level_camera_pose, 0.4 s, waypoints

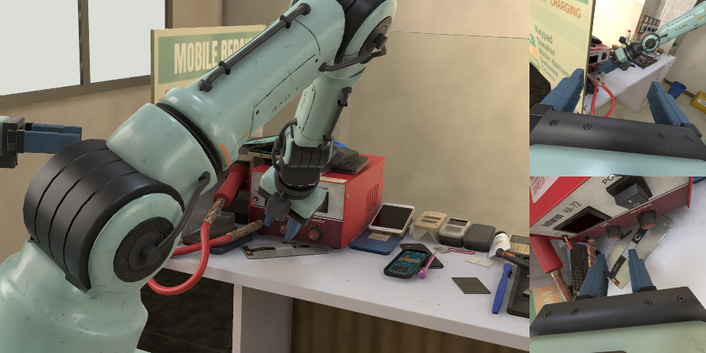R 42 370 1114, -11 76 64, 81 45 -39, 32. L -281 214 1014, 97 7 21, 22 -8 -97, 94. Camera 1184, 1 25 97, 100 -3 0
R511592529489576564581545461032 L430554504597507521522492403094

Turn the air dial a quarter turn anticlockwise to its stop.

R512598538488576564581545462032
